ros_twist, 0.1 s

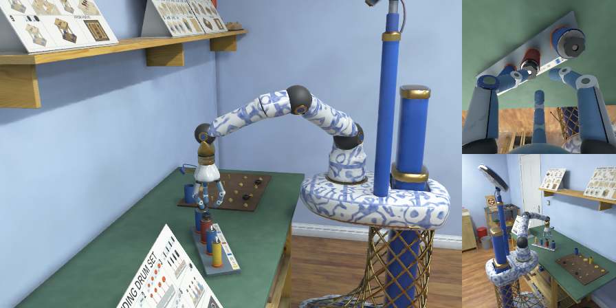R 527 299 154, 0 0 -100, -54 -84 0, 38, tips 0 -27 146, 24 12 146, -23 14 146. Base. Camera 43 1728 772, 26 -93 -28, -97 -26 -3

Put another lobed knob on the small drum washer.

twist: {linear: {x: -0.019, y: -0.224, z: 0.032}, angular: {x: 0.02, y: 0.03, z: 1.07}}
gripper: {position: 0.042}
thumb: {thumb_x: 0.000, thumb_y: 0.000, thumb_z: 0.000}
index: {index_x: 0.000, index_y: 0.000, index_z: 0.000}
middle: {middle_x: 0.000, middle_y: 0.000, middle_z: 0.000}
cmd_vel: {linear: {x: 0.000, y: 0.000}, angular: {z: 0.00}}
